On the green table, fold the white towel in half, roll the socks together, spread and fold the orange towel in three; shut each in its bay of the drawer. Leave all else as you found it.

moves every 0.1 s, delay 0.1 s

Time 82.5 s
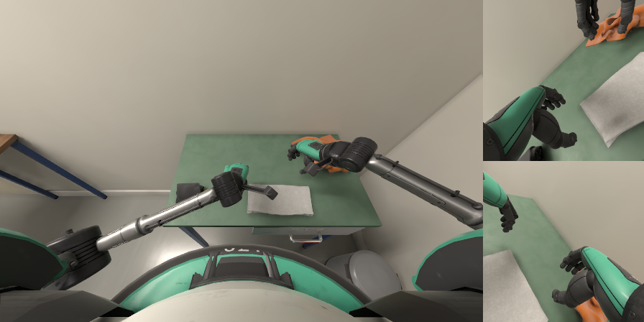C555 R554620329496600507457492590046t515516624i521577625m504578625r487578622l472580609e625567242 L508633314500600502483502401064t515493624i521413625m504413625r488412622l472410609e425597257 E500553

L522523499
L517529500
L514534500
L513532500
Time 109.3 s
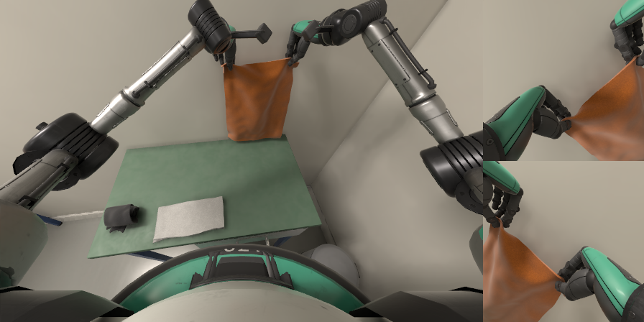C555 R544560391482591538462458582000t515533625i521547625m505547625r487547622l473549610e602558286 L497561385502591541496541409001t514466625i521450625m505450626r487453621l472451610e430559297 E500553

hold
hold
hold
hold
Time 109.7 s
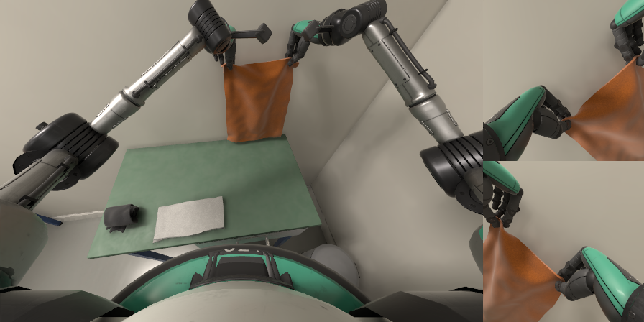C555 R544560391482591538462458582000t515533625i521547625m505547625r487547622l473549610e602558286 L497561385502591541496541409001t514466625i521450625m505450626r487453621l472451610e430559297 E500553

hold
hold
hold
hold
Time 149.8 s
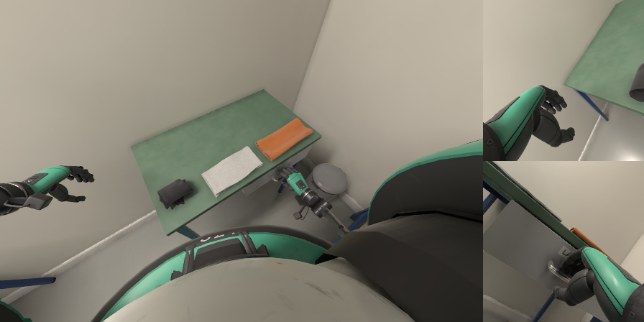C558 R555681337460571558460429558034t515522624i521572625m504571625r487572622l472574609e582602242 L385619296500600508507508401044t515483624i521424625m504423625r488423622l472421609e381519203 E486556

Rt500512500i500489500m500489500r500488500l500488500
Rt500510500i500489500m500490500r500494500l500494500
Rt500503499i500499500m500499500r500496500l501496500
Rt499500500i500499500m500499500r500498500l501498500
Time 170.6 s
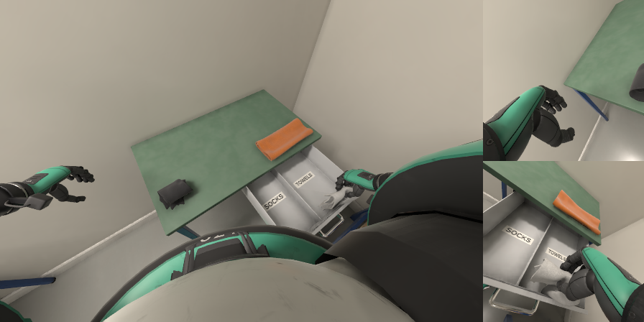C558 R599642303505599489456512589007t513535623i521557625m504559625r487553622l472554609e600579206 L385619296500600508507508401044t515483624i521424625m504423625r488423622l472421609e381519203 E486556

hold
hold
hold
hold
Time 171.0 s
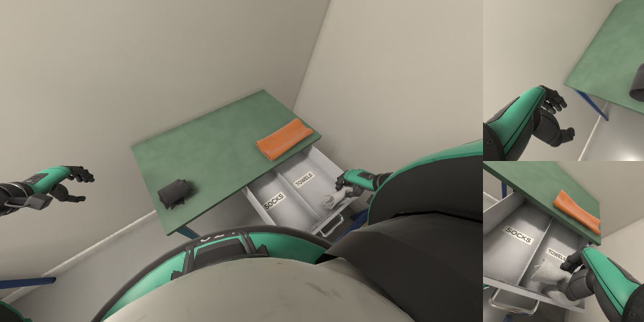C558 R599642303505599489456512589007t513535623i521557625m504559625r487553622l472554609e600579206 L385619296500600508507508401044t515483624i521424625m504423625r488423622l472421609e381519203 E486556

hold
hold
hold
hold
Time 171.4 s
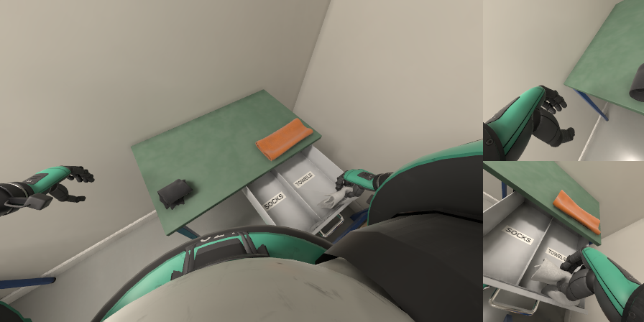C558 R599642303505599489456512589007t513535623i521557625m504559625r487553622l472554609e600579206 L385619296500600508507508401044t515483624i521424625m504423625r488423622l472421609e381519203 E486556

hold
hold
R496517505505497502500
R493533510509495504500
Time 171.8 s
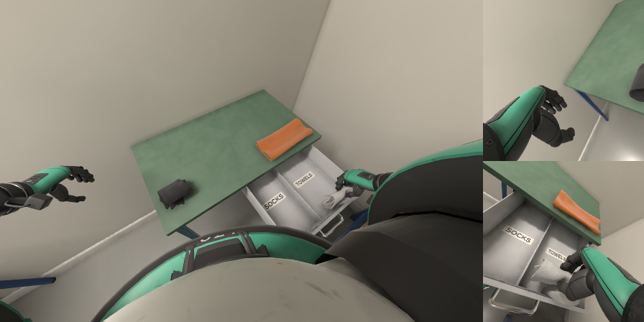C558 R599642303505599490456512589007t513535623i521557625m504559625r487553622l472554609e600578206 L385619296500600508507508401044t515483624i521424625m504423625r488423622l472421609e381519203 E486556

R490533513510501505500
R489523515509509504500i499493498
R488516515509514504500
R488515516508514503500e478515501
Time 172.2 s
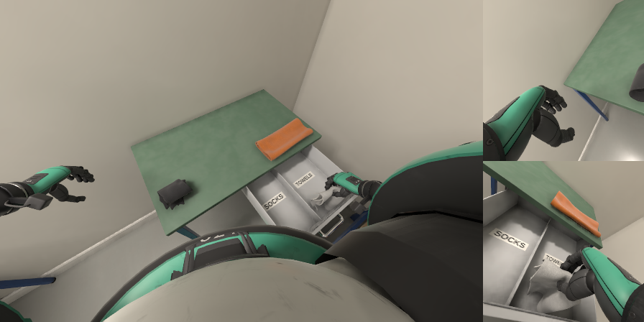C558 R595655310499600503460497592007t513536623i521558625m504559625r487553622l472554609e595584208 L385619296500600508507508401044t515483624i521424625m504423625r488423622l472421609e381519203 E486556

R485517521507507503500e487514509
R482522525506500502500e494515519
R481525529506499501500
R480528529505501501500
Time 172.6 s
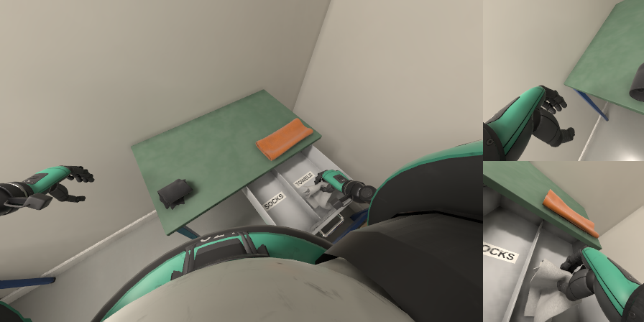C558 R589662319496599513468487594007t512536623i521558625m504559625r487553622l472554609e589590212 L385619296500600508507508401044t515483624i521424625m504423625r488423622l472421609e381519204 E486556

R481528527504500501500
R483526523503498501500
R487524518502492501500
R490523514500487500500
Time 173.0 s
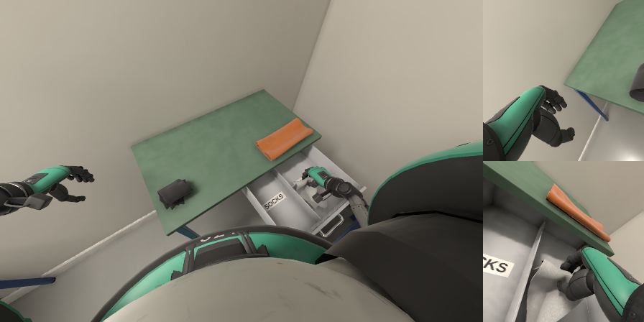C558 R581674330494598517467482592007t512536623i521558625m504559626r487553622l472554609e586597223 L385619296500600508507508401044t515483624i521424625m504423625r488423622l472421609e381519203 E486556

R497526508495487497500
R500527502491490495500
R501518499493495496500
hold
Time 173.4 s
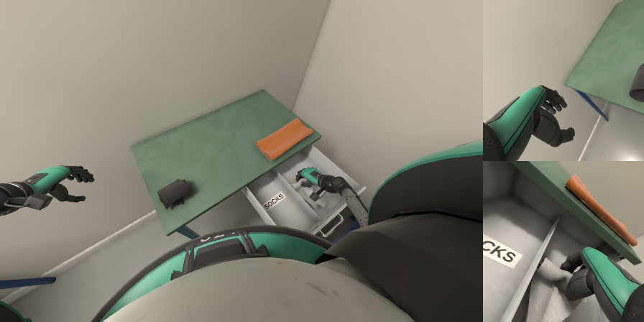C558 R579685332495600508451490587007t513536623i521558625m504559625r487553622l472554609e590598235 L385619296500600508507508401044t515483624i521424625m504423625r488423622l472421609e381519203 E486556

hold
R500500499500500500500
hold
R500502500
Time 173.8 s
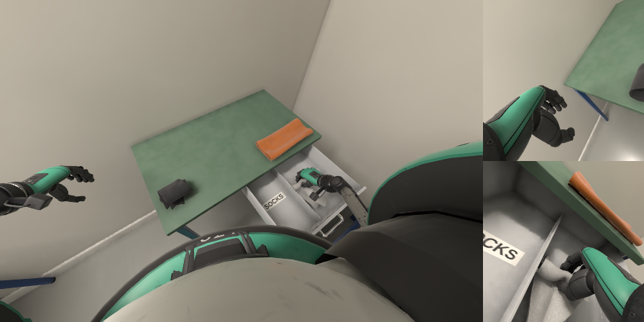C558 R580685332496600508451492586007t513536623i521558625m504559625r487553622l472554609e590598237 L385619296500600508507508401044t515483624i521424625m504423625r488423622l472421609e381519204 E486556

R500503500
R500504500
R500504500
R500504500t503510497i500495498m501496498r500501500l500502500
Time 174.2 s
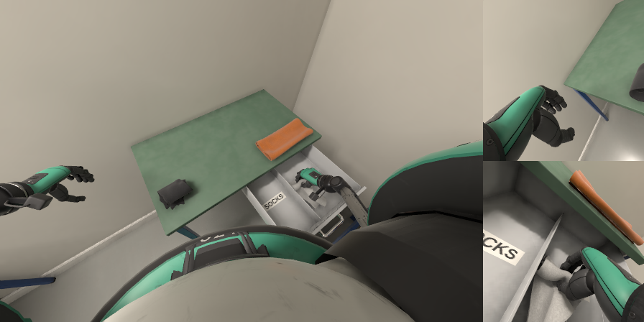C558 R580686332496600508451491587007t513536623i521558625m504559625r487553622l472554609e590598237 L385619296500600508507508401044t515483624i521424625m504423625r488423622l472421609e381519203 E486556

R499504501t502494501i500509501m500510501r500511501l498513502
R498504503t501473503i500526502m500522502r499530502l498527502
R497503504t501463501i500531501m500533500r500539499l501532499
R497502504t501463499i500529498r501530498l502527495
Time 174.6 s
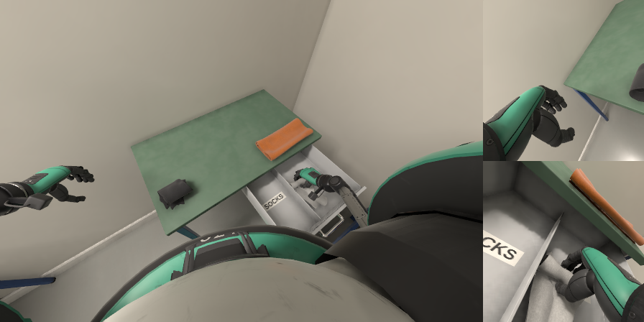C558 R579687334496600508451491587033t514526625i521575627m504574627r486573625l470574612e590599238 L385619296500600508507508401044t515483624i521424625m504423625r488423622l472421609e381519204 E486556

R497503503t502469496i500515498m500515498l501515495
R497503503t502478496r501505499l500508497
R498503503t502486497
R498502503m500501500
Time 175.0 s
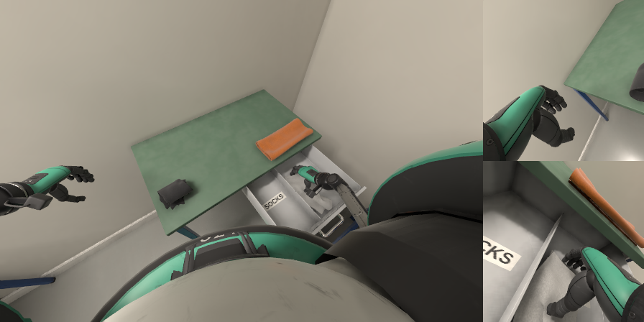C558 R578687335497600507450492587090t515490622i521596625m504595625r488595622l472593608e589599240 L385619296500600508507508401044t515483624i521424625m504423625r488423622l472421609e381519203 E486556

R497502504t501499500l500502499
R497502504t500503501
R497501504t500507502
R497501504t500509502
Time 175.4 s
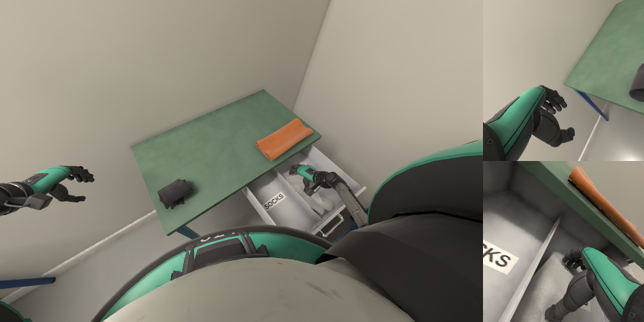C558 R577687337497600507451492587094t516486622i521596625m504595626r488596622l472595607e589599242 L385619296500600508507508401044t515483624i521424625m504423625r488423622l472421609e381519204 E486556

R497501505t500510502
R497502505t500509501
Rt500508501
Rt500507501
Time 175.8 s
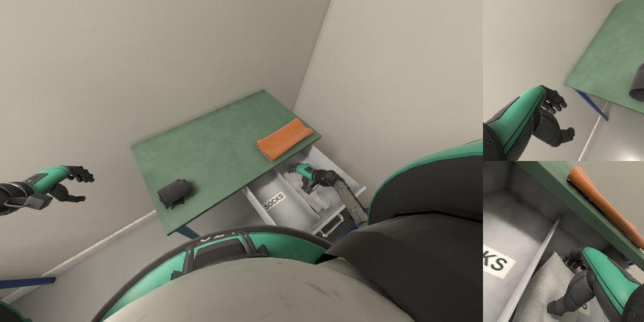C558 R576687339497600507451493587085t515495623i521596625m504595626r488596622l473595607e588600244 L385619296500600508507508401044t515483624i521424625m504423625r488423622l472421609e381519204 E486556

Rt500506501
hold
R501494499500502500500t500506501
R503480494500506501500
R504467490500509501500t500507500i500495500m500496500r500496500l500495502
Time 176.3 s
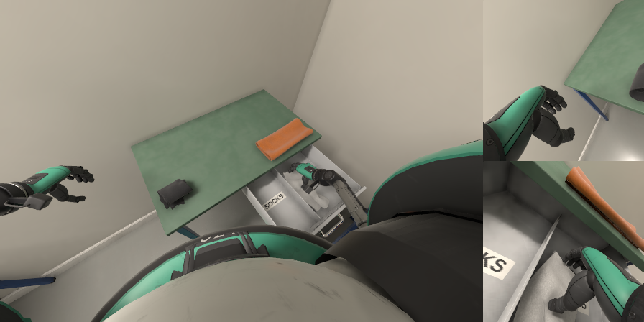C558 R577685338497600506452493588080t515500624i521596625m504595626r488596622l472595607e588600243 L385619296500600508507508401044t515483624i521424625m504423625r488423622l472421609e381519203 E486556

R504460488498510500500t500505500i500489500m500490500r500491500
R503457490497510499500t500504500m500490500r500490500l500495502
R501457491496509498500t500504500i500495500m500495500r500496500l500496501e493499479
R501464492496507498500t500503500m500500499r500497500e493500485
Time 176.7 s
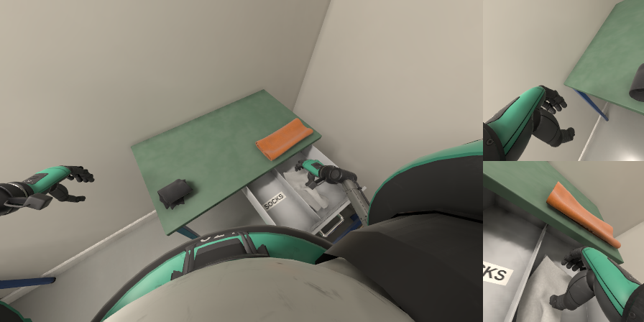C558 R578668334498600504465496594064t515506624i521586625m504586626r488587622l473590609e589598231 L385619296500600508507508401044t515483624i521424625m504423625r488423622l472421609e381519204 E486556

R501480495497504499500t500508500i500496500m500499500l500498500e496500493
Rt500501500i500499500
Rt500504500i500497500m500497500
Rt500498500i500501500m500499500
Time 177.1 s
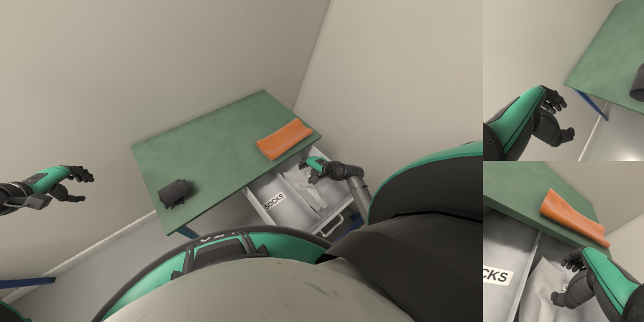C558 R578661332500600501469499595058t515511624i521583625m504585625r488585622l473587609e587598227 L385619296500600508507508401044t515483624i521424625m504423625r488423622l472421609e381519203 E486556

hold
Rt500501500i500498500m500498500r500499500l500499500
R504502496498506498500t500505500i500495500m500495500r500495500l500496500
R509505490497513496500t500505500l500496500e487502491
R511507487496517494500t500503500i500499500m500499500r500495500l500496500e490500489
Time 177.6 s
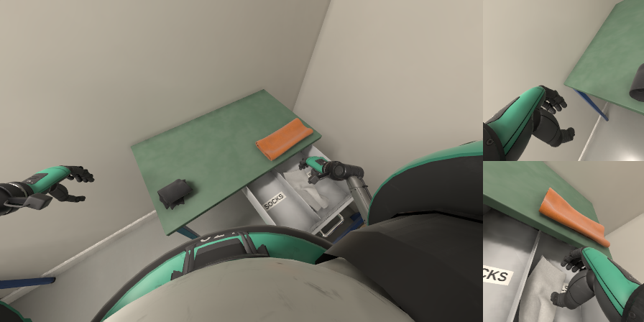C558 R579661332500600500472500596054t515512624i521581625m504582625r488584622l473585609e586598227 L385619296500600508507508401044t515483624i521424625m504423625r488423622l472421609e381519203 E486556

R512507486496518493500t500499500i500499500m500499500r500499500l499500500e497498490
R512506487496518493500t500502500i500498500m500499500r500499500l500499500e500498492
R512507487496518494500t500508499i500495500m500497500l500499500e500498494
R512507487496518494500t500501500i500499500m500499500e501498497
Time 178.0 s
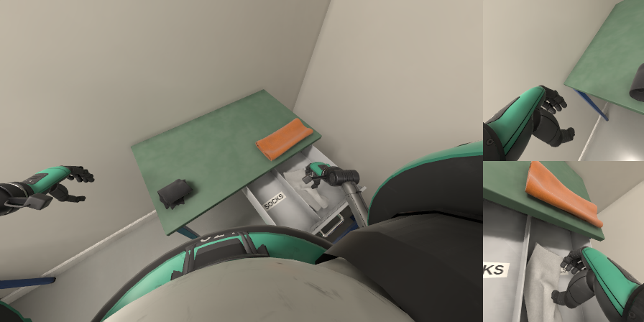C558 R584664326508599493497507600049t515514625i521579625m504580625r488580622l472582609e584598223 L385619296500600508507508401044t515483624i521424625m504423625r488423622l472421609e381519203 E486556

R512507487496518494500i500501500e502499499
R512507487496518493500e498501500
R512508487496518493500e498502502
R511509488496517495500e495502503
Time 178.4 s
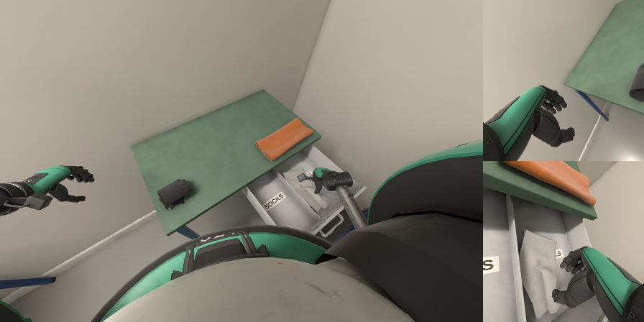C558 R589667320514598485524512596047t515516624i521578625m504578625r488579622l473581609e584597222 L385619296500600508507508401044t515483624i521424625m504423625r488423622l472421609e381519203 E486556

R511512488498516496500e496502502
R510518488502513500500e501498497
R511526487507509503500e503496490
R511530488511506506500e506493488
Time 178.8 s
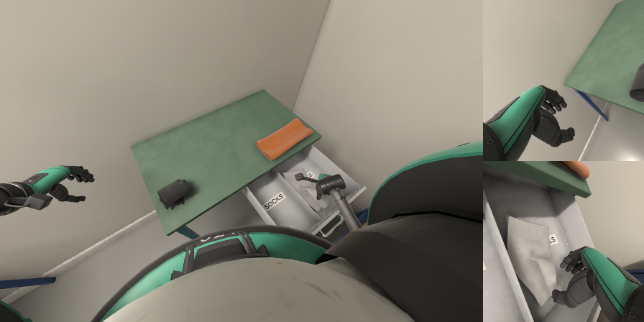C558 R594673315514597479546512588047t515516624i521578625m504578625r488579622l473581609e583598222 L385619296500600508507508401044t515483624i521424625m504423625r488423622l472421609e381519203 E486556

R510531488512506507500e504494489
R506521492508504505500e502496493
R502509496504502502500
hold
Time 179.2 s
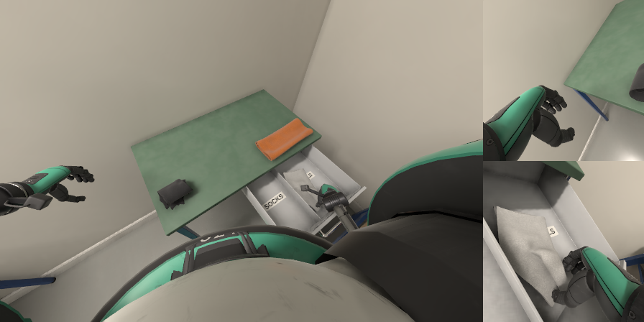C558 R597684311505600492552504585047t515516624i521578625m504578625r488579622l473581609e584596218 L385619296500600508507508401044t515483624i521424625m504423625r488423622l472421609e381519204 E486556

hold
hold
R500502500501500500500
R500504499
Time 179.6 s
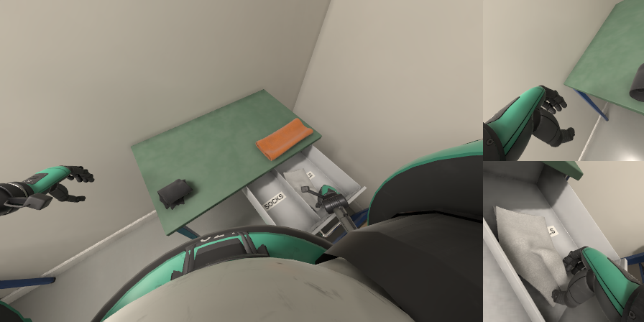C558 R597685311504600493553503585047t515516624i521578625m504578625r488579622l473581609e584596218 L385619296500600508507508401044t515483624i521424625m504423625r488423622l472421609e381519203 E486556

R500505499502501500500
R500505500503501499500
R500505500503501499500
R500505500t500498500i500502500m500501500r500501500l500501500
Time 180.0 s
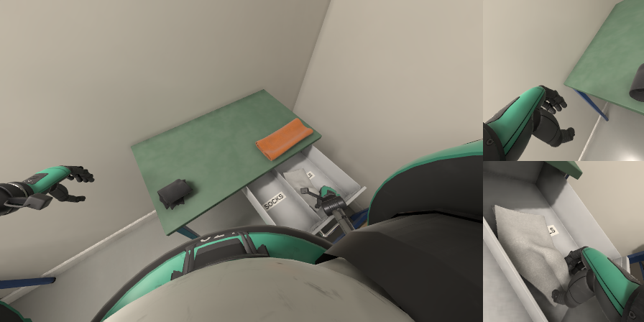C558 R597687311505600496553501585047t515516624i521578625m504578625r488579622l473581609e582596217 L385619296500600508507508401044t515483624i521424625m504423625r488423622l472421609e381519203 E486556

R500504500501501500500t500492500i500508500m500508500r500507500l500507500
R500502500501500500500t500485500i500515500m500516500r500513500l500509499
Rt500477499i500522499m500523499r500519499l500511498
Rt501473497i500524497m500527498r500517499l500511496
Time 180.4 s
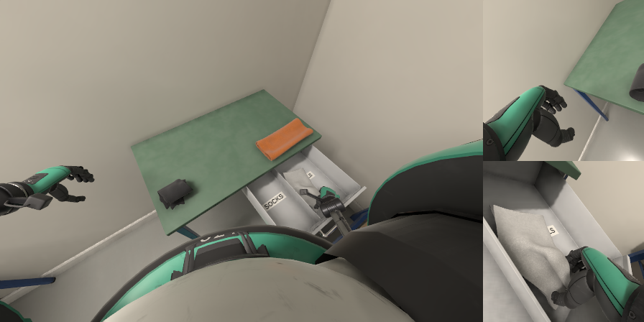C558 R597687311505600499554498584059t515511625i521585626m504584625r488586622l473588609e580597217 L385619296500600508507508401044t515483624i521424625m504423625r488423622l472421609e381519204 E486556

Rt501478496i500515498m500515499r500510500l500509496
R500501499t501486495i500502500m500501500l499507497
R500501499t501495498i500495502m500494501
R500501500t501500500i500494502
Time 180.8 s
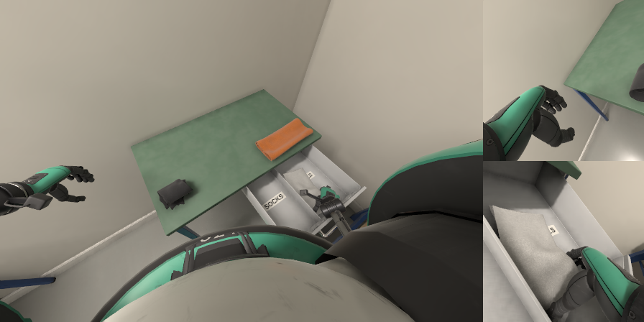C558 R597688311505600498554499584096t515483621i521607624m504607624r488602622l473599605e580597217 L385619296500600508507508401044t515483624i521424625m504423625r488423622l472421609e381519203 E486556

R501501500t500503501
R501502501t500505502
Rt500507502m500499500
R500502501t500508503
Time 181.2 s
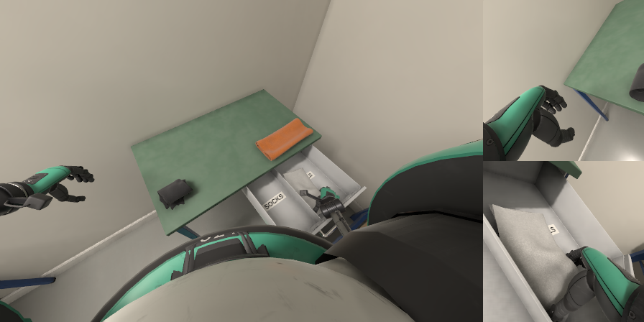C558 R597688311505600498554499584096t516483621i521602625m504602625r488602622l472601604e580597218 L385619296500600508507508401044t515483624i521424625m504423625r488423622l472421609e381519203 E486556

Rt500510503
Rt500510503
Rt501512503
Rt501511503
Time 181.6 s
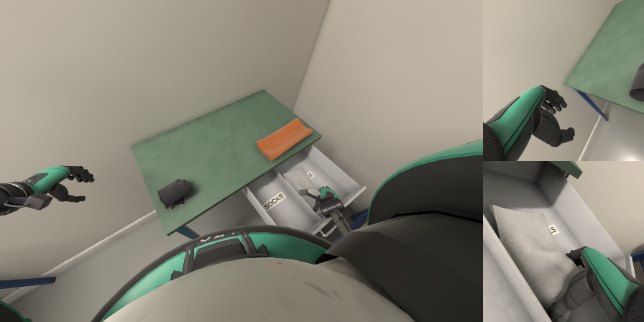C558 R597688311505600498554499584096t514487622i521601626m504601625r488602622l472601604e580597218 L385619296500600508507508401044t515483624i521424625m504423625r488423622l472421609e381519204 E486556

R502501500t502511503
Rt502509502
Rt502507502
Rt502505501
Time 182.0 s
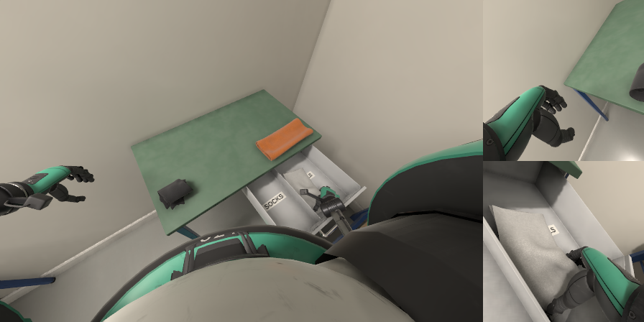C558 R597688311505600498554499584093t514493624i521601626m504601625r488602622l472601604e581597218 L385619296500600508507508401044t515483624i521424625m504423625r488423622l472421609e381519204 E486556

Rt502504501
Rt502503500
R500499500500500500500
R499486502502496498500e511493493
R498470504503491497500t501504502i500499500m500497501l500499501
R493462508503487496500t499504501m500498500r500494500l501495502
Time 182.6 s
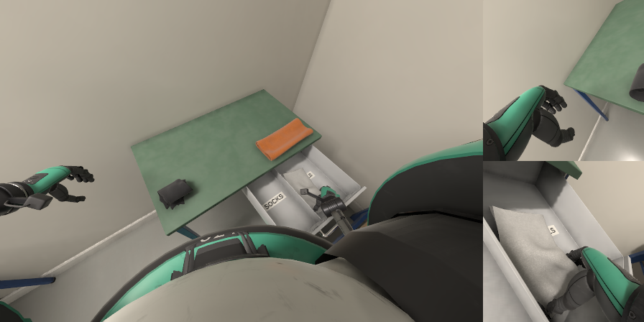C558 R597686311505600498552499585091t516495624i521601626m504601625r488602622l472601604e583596217 L385619296500600508507508401044t515483624i521424625m504423625r488423622l472421609e381519203 E486556

R488463513502485496500t499500500i500497500m500498500r500497500l500498501
R484467517501484496500m500499500
R482469520500484496500t500497499l500501500
R481471521500484496500
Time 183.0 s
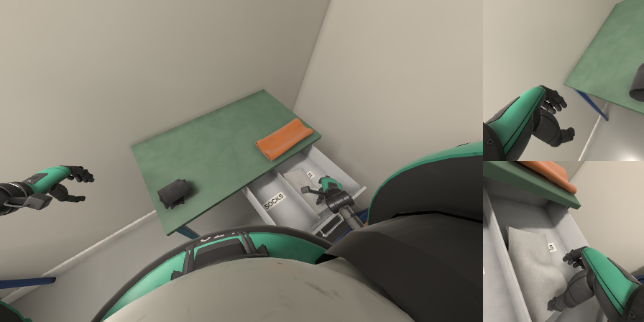C558 R593671316511599503534493594086t515497625i521598626m504599625r488599622l472599605e592590215 L385619296500600508507508401044t515483624i521424625m504423625r488423622l472421609e381519204 E486556

R480471521501484496500e524491515
R481470521501485496500
R481471520501485496500
R487480514500489498500
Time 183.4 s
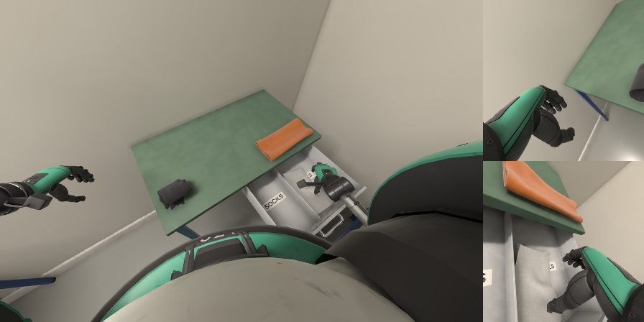C558 R585659325516598507511491599088t515495624i521598626m504599625r488599622l472598606e601587220 L385619296500600508507508401044t515483624i521424625m504423625r488423622l472421609e381519203 E486556

hold
R499499501500499500500
hold
hold
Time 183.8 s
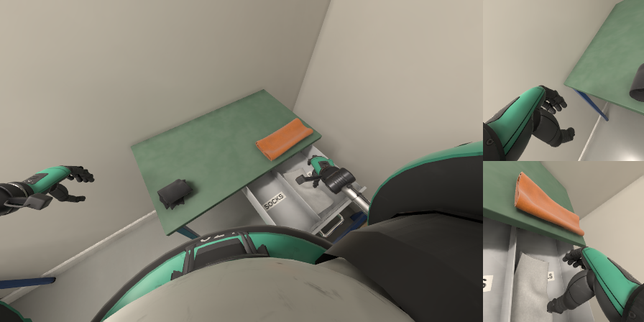C558 R582654328518598509501491600088t515495624i521598626m504599625r488599622l472598606e605585224 L385619296500600508507508401044t515483624i521424625m504423625r488423622l472421609e381519203 E486556

hold
hold
R501500500
hold
R501500500
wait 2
R489490508497493499500
